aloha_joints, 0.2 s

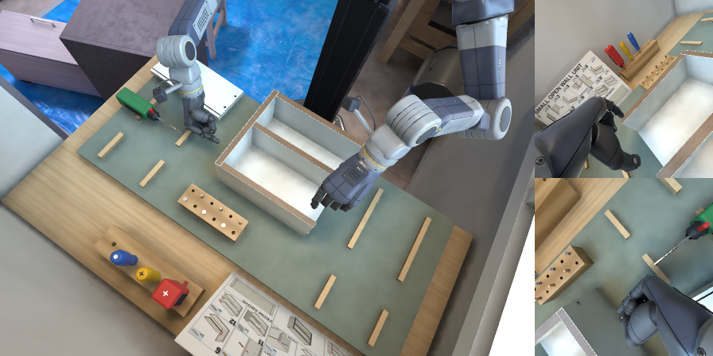R joints 46 40 -68 80 57 -76 96, 523 -103 97, 0 87 -50, 33 -47 -82, 0, tips 21 44 80, 17 48 125, 6 43 74, -10 40 67, -22 39 60. L joints 55 50 -70 102 41 -78 16, 523 219 198, 0 0 -100, -97 25 0, 51, tips 15 -1 124, 15 -90 125, 6 -44 74, -10 -40 66, -22 -39 59. Torso joints 683. Base. Camera 800 183 840, -33 -14 -93, -55 83 7
[0.952, 0.879, -1.215, 1.785, 0.711, -1.367, 0.288, 0.53, 0.015, -0.001, 0.124, 0.015, -0.090, 0.125, 0.006, -0.044, 0.074, -0.010, -0.040, 0.066, -0.022, -0.039, 0.059, 0.810, 0.705, -1.195, 1.393, 0.991, -1.324, 1.670, 0.00, 0.021, 0.044, 0.080, 0.017, 0.048, 0.125, 0.006, 0.043, 0.074, -0.010, 0.040, 0.067, -0.022, 0.039, 0.060, 0.683, 0.000, 0.000, 0.000]

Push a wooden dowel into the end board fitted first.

[0.781, 0.952, -1.171, 1.642, 0.748, -1.320, 0.266, 0.36, 0.015, -0.013, 0.109, 0.015, -0.078, 0.107, 0.006, -0.044, 0.074, -0.010, -0.040, 0.066, -0.021, -0.039, 0.059, 0.646, 0.780, -1.126, 1.215, 1.031, -1.260, 1.654, 0.00, 0.021, 0.044, 0.081, 0.016, 0.048, 0.125, 0.006, 0.043, 0.074, -0.010, 0.040, 0.067, -0.023, 0.039, 0.060, 0.683, 0.000, 0.000, 0.000]
